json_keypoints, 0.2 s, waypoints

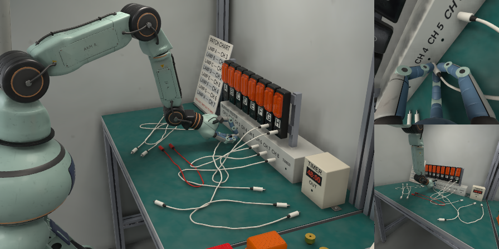R 661 103 33, 88 -11 -47, -48 -9 -87, 7, tips 0 -14 143, 9 4 146, -8 5 145. Base. Camera 23 -1136 681, 32 86 -40, 94 -35 -2
{"arm": {"points": [555.2, 115.4, 89.3, 666.9, 103.8, 44.9, 654.1, 101.3, 21.5], "thumb": [0.0, -14.2, 143.2], "index": [9.3, 4.2, 145.5], "middle": [-8.5, 4.6, 144.8]}, "base": [0.0, 0.0, 0.000]}

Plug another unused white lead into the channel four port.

{"arm": {"points": [563.9, 116.4, 91.1, 677.4, 103.9, 50.1, 659.9, 100.7, 18.5], "thumb": [0.0, 3.3, 132.6], "index": [-21.6, -9.9, 120.5], "middle": [19.3, -8.7, 122.8]}, "base": [-0.1, 0.0, 0.000]}
